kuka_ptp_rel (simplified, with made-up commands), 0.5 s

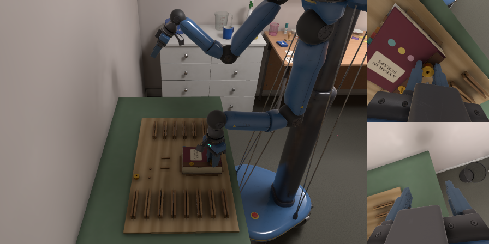R joints 8 25 106 0 -98 0, 649 -296 315, 54 -7 -84, -14 -99 0, 70. L joints 13 -7 110 0 -103 -160, 385 284 81, 0 0 -100, -54 84 0, 24. Torso joints 769. Base. Camera 525 1143 973, -1 -79 -62, -100 2 0

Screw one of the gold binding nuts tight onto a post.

L: PTP_REL {A1 -0.03, A2 0.00, A3 -0.01, A4 0.02, A5 0.02, A6 -5.75}
L: GRIP(38.8)
